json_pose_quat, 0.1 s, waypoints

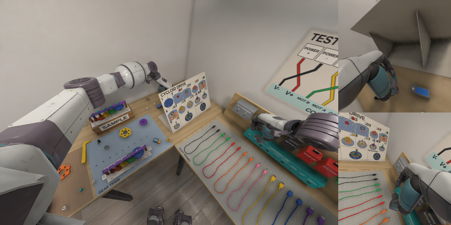R 466 -367 212, 0 0 -100, 100 1 0, 11, tips 24 36 133, 26 80 135, 9 54 93. L 823 140 81, -1 0 -100, -7 100 1, 1, tips 24 -42 133, 28 -71 136, 9 -56 79. Base. Head 9 50. Camera 124 11 710, 64 10 -76, 15 -99 0
{"right": {"position": [0.466, -0.367, 0.212], "rotation": [0.001, -0.705, -0.709, -0.002], "gripper": 0.011, "thumb": [0.024, 0.036, 0.133], "index": [0.026, 0.080, 0.135], "middle": [0.009, 0.054, 0.093]}, "left": {"position": [0.823, 0.140, 0.081], "rotation": [0.003, 0.035, -0.999, -0.002], "gripper": 0.001, "thumb": [0.024, -0.042, 0.133], "index": [0.028, -0.071, 0.136], "middle": [0.009, -0.056, 0.079]}, "base": [0.000, 0.000, 0.000], "head": [0.150, 0.871]}

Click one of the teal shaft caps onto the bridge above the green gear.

{"right": {"position": [0.465, -0.366, 0.212]}, "left": {"position": [0.812, 0.148, 0.101], "rotation": [0.003, 0.033, -0.999, -0.002], "thumb": [0.025, -0.044, 0.132], "index": [0.028, -0.067, 0.134]}}
